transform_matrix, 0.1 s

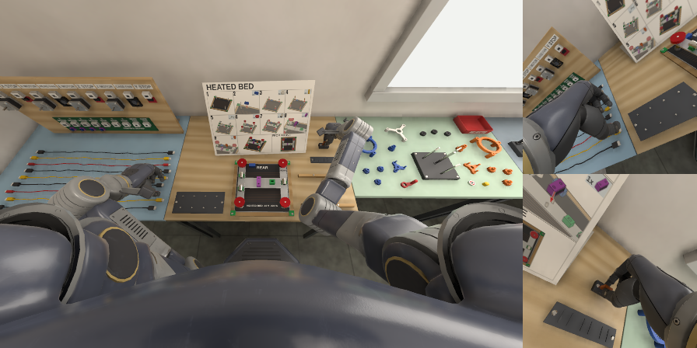R 589 -295 40, 0 0 -100, 100 0 0, 0, tips 15 37 124, 16 54 126, 7 44 69, -10 40 61, -21 39 55. L 324 340 151, 0 0 -100, -100 1 0, 21, tips 15 -22 124, 16 -72 126, 6 -43 74, -10 -40 66, -21 -39 59. Base. Head 0 63. Camera 96 0 685, 45 0 -89, 0 -100 0
right matrix: 0.004 1.000 -0.001 0.589 1.000 -0.004 -0.001 -0.295 -0.001 -0.001 -1.000 0.040; gripper: 0.000; thumb: 0.015 0.037 0.124; index: 0.016 0.054 0.126; middle: 0.007 0.044 0.069; ring: -0.010 0.040 0.061; little: -0.021 0.039 0.055
left matrix: -0.006 -1.000 0.003 0.324 -1.000 0.006 -0.001 0.340 0.001 -0.003 -1.000 0.151; gripper: 0.021; thumb: 0.015 -0.022 0.124; index: 0.016 -0.072 0.126; middle: 0.006 -0.043 0.074; ring: -0.010 -0.040 0.066; little: -0.021 -0.039 0.059
base: 0.000 0.000 0.000
head: -0.001 1.098

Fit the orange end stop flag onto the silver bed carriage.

right matrix: 0.004 1.000 -0.002 0.589 1.000 -0.004 -0.001 -0.295 -0.001 -0.002 -1.000 0.041; thumb: 0.016 0.045 0.122; index: 0.017 0.046 0.123; middle: 0.007 0.044 0.067; ring: -0.010 0.040 0.059; little: -0.020 0.039 0.054
left thumb: 0.015 -0.021 0.125; index: 0.015 -0.072 0.125; middle: 0.006 -0.044 0.073
head: 0.000 1.096
